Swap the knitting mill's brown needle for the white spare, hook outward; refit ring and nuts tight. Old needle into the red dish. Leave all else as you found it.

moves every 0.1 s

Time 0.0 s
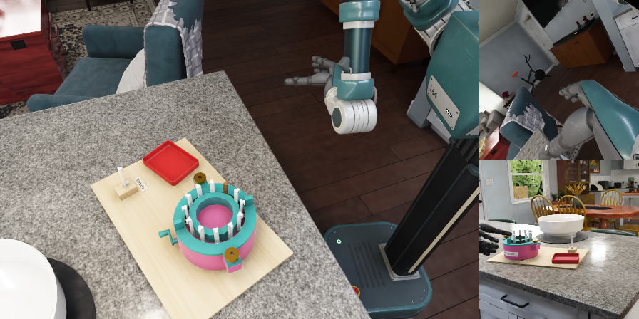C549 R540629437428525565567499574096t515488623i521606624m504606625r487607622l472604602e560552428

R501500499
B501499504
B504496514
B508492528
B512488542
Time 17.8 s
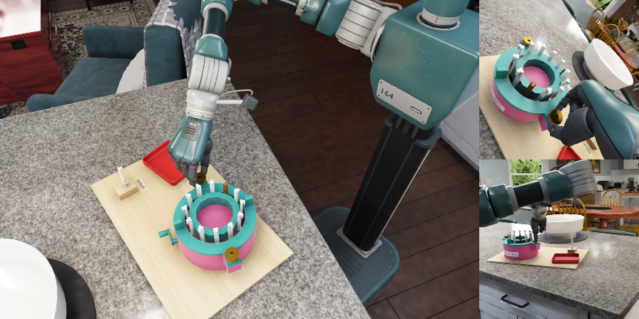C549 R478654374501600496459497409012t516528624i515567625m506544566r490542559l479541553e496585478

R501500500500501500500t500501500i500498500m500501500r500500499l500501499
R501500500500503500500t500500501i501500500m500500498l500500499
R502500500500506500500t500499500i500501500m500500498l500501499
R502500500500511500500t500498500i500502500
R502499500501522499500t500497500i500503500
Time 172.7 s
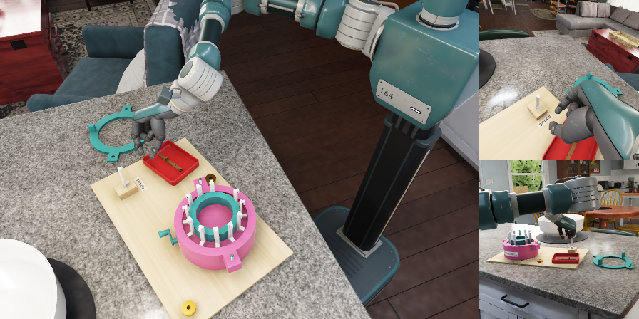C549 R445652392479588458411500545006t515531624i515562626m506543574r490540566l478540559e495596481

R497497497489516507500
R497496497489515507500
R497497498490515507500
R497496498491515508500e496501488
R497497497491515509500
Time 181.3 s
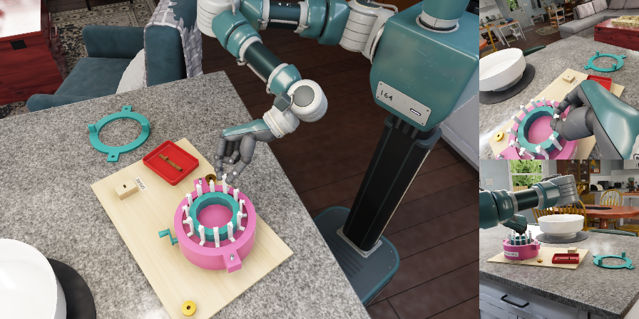C549 R493641363466568435413502548000t515536624i516556625m507544568r490540561l479539555e490593449

hold
hold
hold
R501504500t501505498i501495498
R502509500t501500500i500499500
R502512500t499500500i499500500
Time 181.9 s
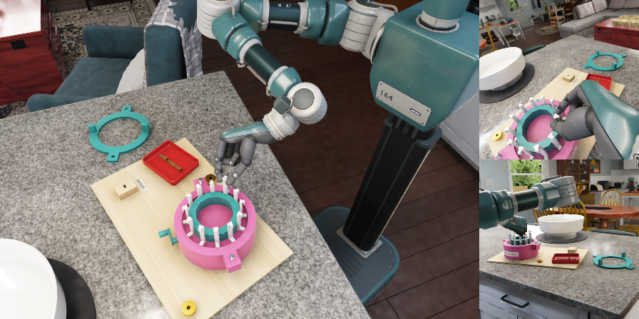C549 R493644363466568435413502548000t515536624i516557625m507544568r490540561l479539555e489595449

R502511500t500501500i500499500
R501509500i500499500
R501506500
hold
hold
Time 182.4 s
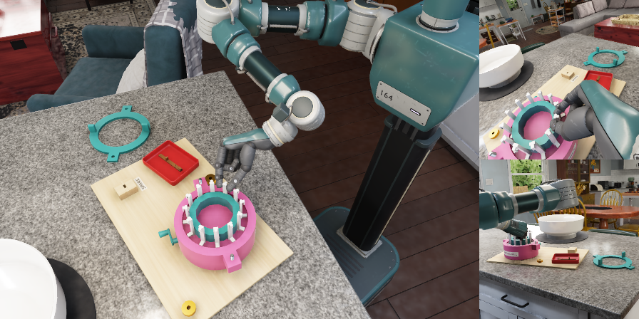C549 R493648364466568435413502548000t515535625i516557626m507543568r490540561l479539555e489597449

Ri501498499
hold
Rt500500499i500500498
Rt500497499i499503499
Ri499504499
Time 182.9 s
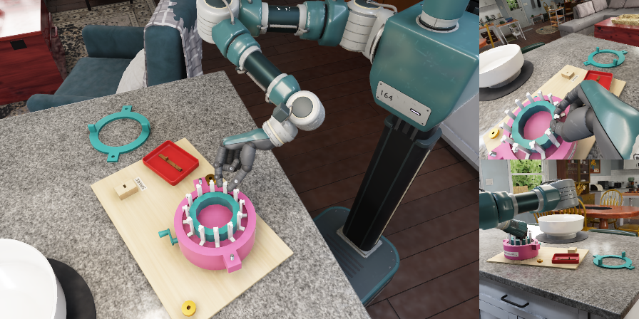C549 R493648364466568435413502548001t515534624i516558624m507543568r490540561l479539555e489597449

Rt500497500i500503500
R502499500t500499501i500502501m500500502r500500502l500500502
R503495502m500499503
R503489504m500500504r500500502
R503483508499501500500r500500502l500500502
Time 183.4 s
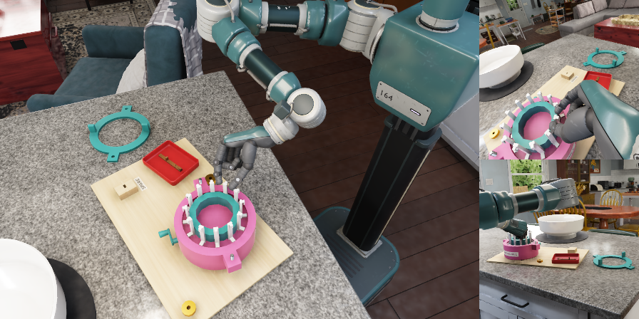C549 R493646364466568435413502548005t515532625i516562625m507543571r490540563l479539557e489596449

R501480512499502500500m500500502r500500502
R498483514500504500500m500500502e502488513
R495489513500505500500r500501501l500500501e502486512
R497495507i499500500
Rl500501501
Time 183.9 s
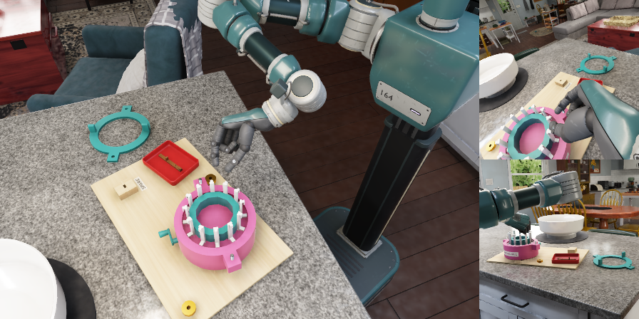C549 R491639370463568436415503553005t515532625i516561625m507543574r490540565l479538559e490591455

R501499500r500500501
hold
hold
Rt500499500i500501500
Rt500492501i500510502m499501507
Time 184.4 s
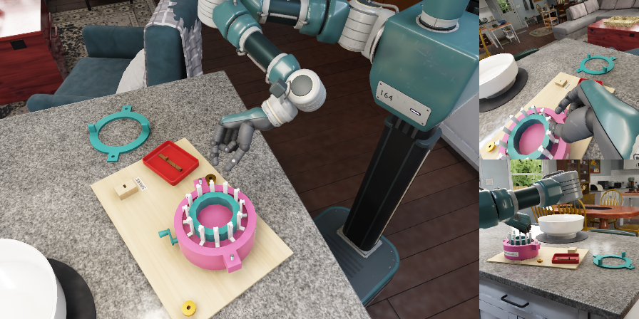C549 R491639370463568437415503553007t515531625i515562625m507543575r490540566l478539560e490591455

Rt500477502i500525503m498506527
Rt500465500i505532501m497537546
Rt500466497i506531496m499557540
Ri506519496m500548520
Ri504510497m504528502
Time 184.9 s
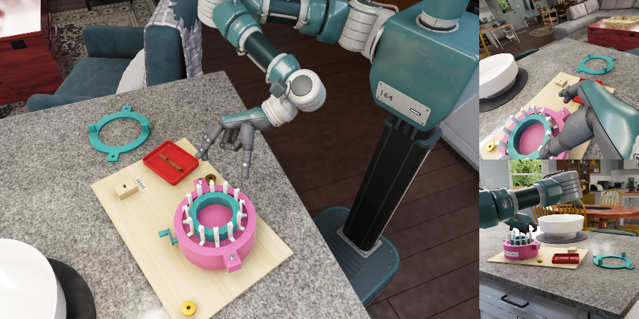C549 R491639370463568437415503553096t515490624i522603625m504598626r490540566l478539560e490591455

Rm502512499
hold
Ri501502499
hold
R500500502500501501500t500509501i501496500m500494500
R497500507500503501500t500514501i500492500m500489500
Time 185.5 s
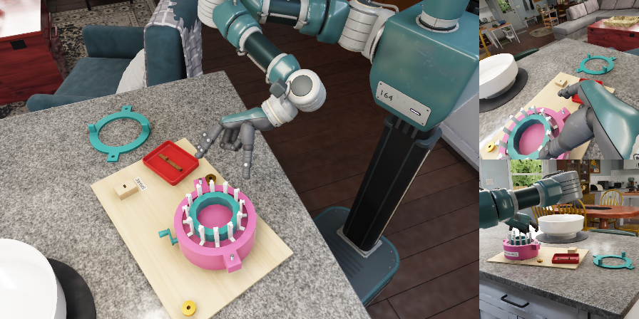C549 R491639371462567437416503554096t515491624i523600626m506605625r490540566l478539560e490591455

R493500513500506501500t500514500i500493499m500488500e501496509
R489499520499509500500t500512500i500495498m500488500e503490514
R485500526499511501500t500512500i500493499m500488500e503493519
R480503532499514501500t500514500i500488500m500488500
R477506536500516501500t500512500i500487500m500488500
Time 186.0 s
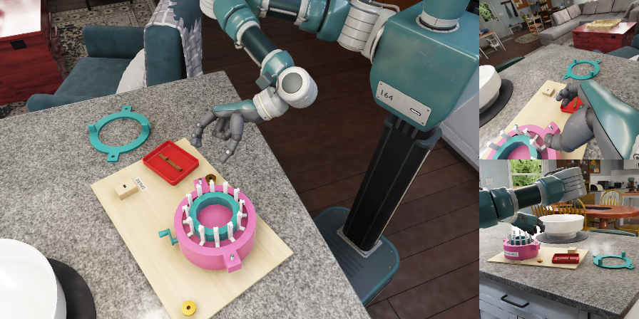C549 R483639382451566443425502567057t515513624i523586625m506584625r490540566l478539560e491589462

R476510537500516501500t500510500i500488500m500488500
R477514537500516502500t500509500i500488500m500488500
R477516536499517502500t500508500i500488500m500488500
R478518535499517502500t500499500i500499500m500499500
R477519535500517502500t501505499i500498499m500497499r500500498l500500499e504509516
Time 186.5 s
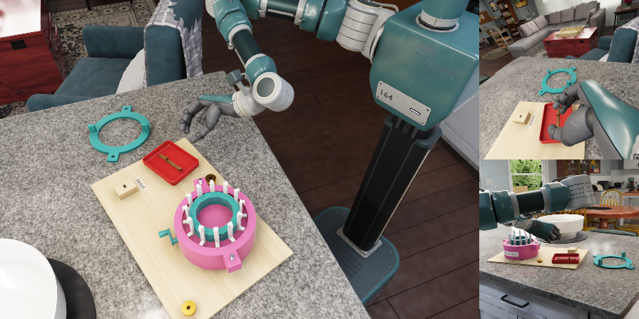C549 R470647402435564459448501585027t515526624i523568625m506568625r490540566l478539560e493595474

R477519535500516501500t500503500i500495500m500496500r500500499l501500500
R477518535500516501500i500496500m500496500r500500501
R477518536500517502500t500502500i500497500m500498500r500500501
R477519536500517502500t500504499m500498499
R477519534500516502500t500501500m500499500
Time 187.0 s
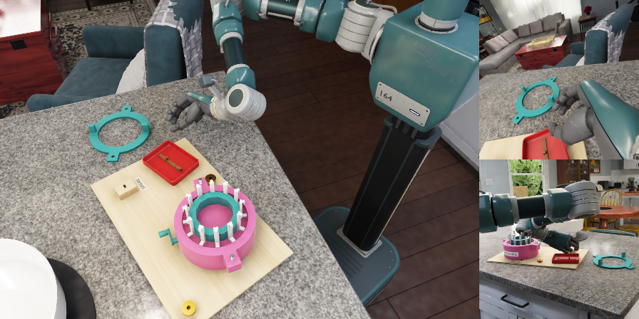C549 R457657422424562480475500597019t515530624i523565625m506564625r490540566l479539560e495600481

R477519534500516501500t500501500
R478518531501515501500t500505499i500497500m500498500r500500498l500500498
R479517525500512501500t500501500i501500500m501500500r499500500l499500500e500504500
R481515515500507501500t500498500i500500501l500500501
R484512506500503501500t500497501i500501500r500500501l500500501
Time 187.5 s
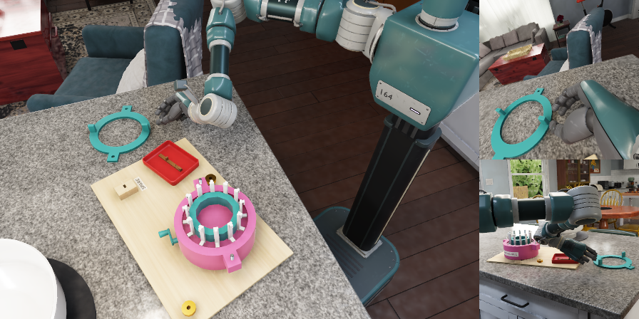C549 R444666437420560498497500600017t515532624i524564625m507563625r490540566l478539559e496603483

R490508502t500498501
R496503500
hold
hold
R497502499
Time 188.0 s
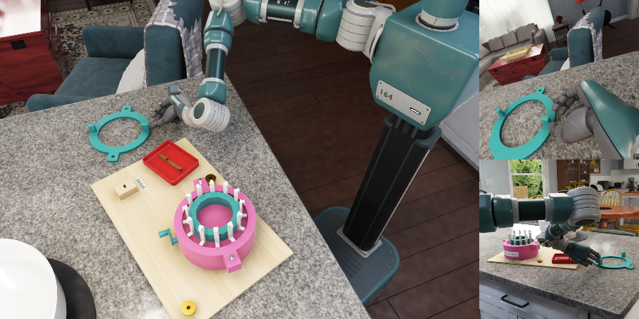C549 R441669437420560499498499600019t515530625i524564625m507564625r490540566l479539560e495604482

R491506499
R488508499
R489507499
R491507499
R493506500
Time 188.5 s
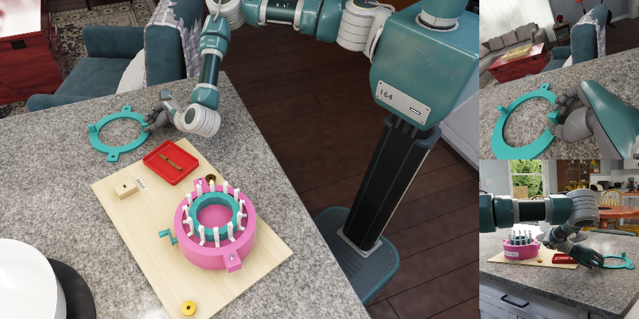C549 R435673437420560499498499600019t515530625i524564625m507564625r490540566l479539560e494605479

R496503500
hold
hold
hold
Rt500506500i500496500m500496500
R502499499
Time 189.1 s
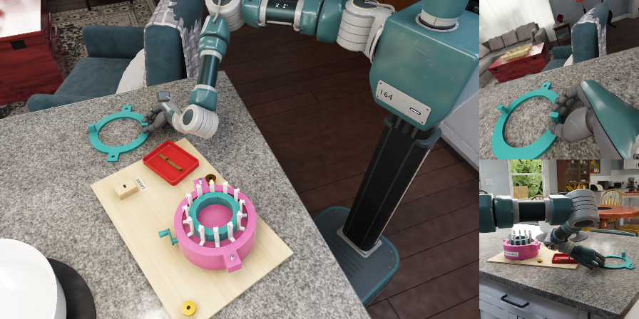C549 R434673437420560499498499600014t515533625i524562625m507562625r490540566l479539560e494606479

Rt500506499i500496500m500495500
Ri500495500m500495500
Rt500503499i500499500m499499500
Rt502518493i498493497m499493496r500500498l500500498
Rt504532485i497487494m499487492r500500497
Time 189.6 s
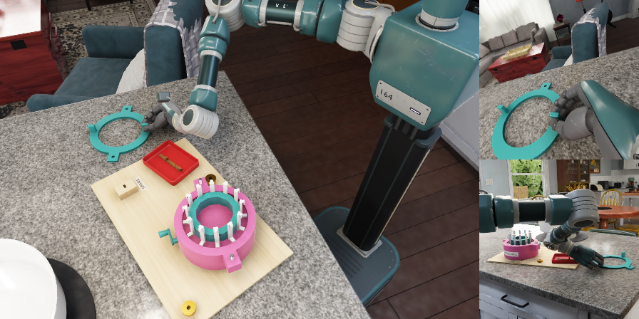C549 R434674437420560499498499600004t515538623i523558625m506558625r490540565l478539559e494606478

Rt505534482i497484493m499484491r500500497l501500497
Rt505534481i497483492m498483491r500500497
Rr500500497l501501498
Rt506533483i498483493r500500497l501501498
R502502500500500499500t509534482i500484493m505485492r500500497l500500498
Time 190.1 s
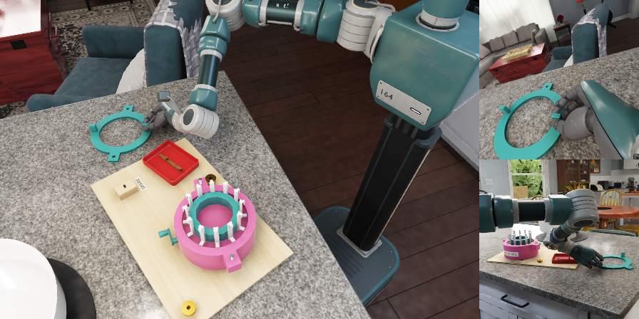C549 R434673437420560499498499600003t512539623i521557624m501556624r490540560l479540555e494606478

Rl500500498
Rt505531484i498486494m501487493r500501497l500500498
Rt501525488i497489495m496490495l500501498
Rl502498501
Rt503525489m500489495
hold
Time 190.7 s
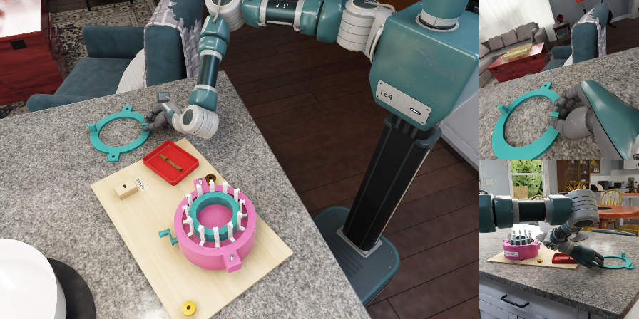C549 R434674437420561499498499600004t515539623i523558624m507558625r490541557l480538554e494606478

Rm499488494
hold
hold
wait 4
R501492500
R502484499
